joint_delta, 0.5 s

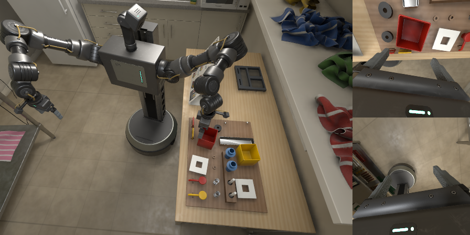R joints 137 33 -129 103 -72 35 152, 512 -302 153, 0 0 -100, 0 -100 0, 110. L joints 1 131 1 118 -70 37 33, 342 515 169, 0 -1 -100, 100 -4 0, 110. Torso joints 612. Base. Camera 818 499 949, -53 -15 -84, -30 95 2

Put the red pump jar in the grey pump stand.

R500501500501500500500500 L504462432471503445440500 B500500500
